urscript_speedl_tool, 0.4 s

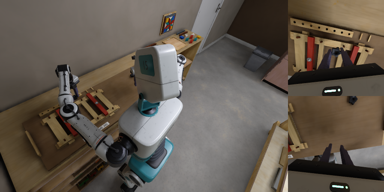R 41 828 834, 0 100 0, 89 0 45, 35. L -415 865 678, 0 100 0, 42 0 91, 38. Base. Camera 984, 8 76 65, 99 -11 0

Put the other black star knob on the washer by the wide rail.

speedl(in_tool([0.002, 0.001, 0.000, 0.00, 0.00, 0.00]), a=5) # right
rq_move(185) # right
speedl(in_tool([0.001, 0.002, 0.001, 0.00, 0.00, 0.00]), a=5) # left
rq_move(199) # left
set_base([0.000, 0.000, 0.172])
